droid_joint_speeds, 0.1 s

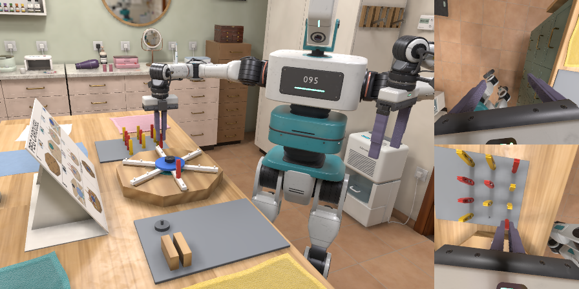R joints 111 114 -104 118 -95 98 -42, 248 -530 948, 0 0 -100, -72 69 0, 11. L joints 112 58 -85 118 112 -106 -54, 364 248 1107, 0 0 -100, 89 -45 0, 115. Torso joints 385. Base. Camera 1314 146 1442, -86 -35 -38, -39 92 5

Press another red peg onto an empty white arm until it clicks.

[0.47, -0.46, 0.08, -0.15, 0.23, 0.50, 0.57, 1.00, 0.01, -0.01, 0.01, -0.02, 0.02, -0.02, 0.00, 0.10, -0.008, 0.000, 0.000, 0.00]
